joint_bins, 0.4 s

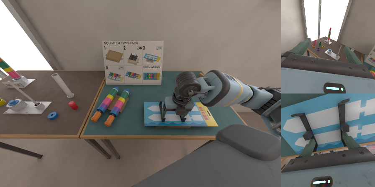R joints 88 64 -59 132 -101 99 86, 389 -280 45, 0 0 -100, -38 -92 0, 90. L joints 14 61 71 144 -125 73 30, 400 496 394, 97 22 -7, 22 -97 -8, 110. Torso joints 324. Base. Head -22 45. Camera 215 -31 465, 65 -27 -71, -38 -93 0

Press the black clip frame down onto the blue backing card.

140 123 135 128 142 142 134 208 128 128 128 128 128 128 128 255 128 128 128 128 128 128
